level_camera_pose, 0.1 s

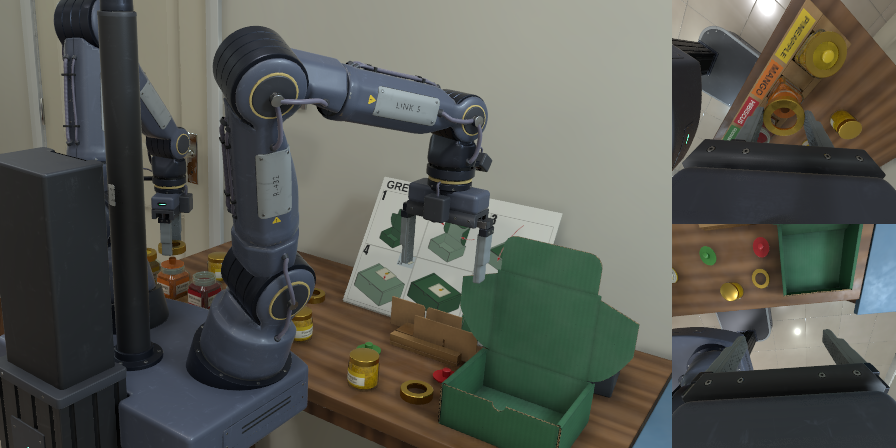R 175 394 1029, 0 100 0, 81 0 -58, 110. L -331 546 1483, 0 100 0, 8 0 100, 57. Base. Camera 686, 1 31 95, 100 -4 0
R544598507500600500581500442110 L417636621500600500508500600057 B500500500

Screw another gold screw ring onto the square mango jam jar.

L417638621500600500508500600045
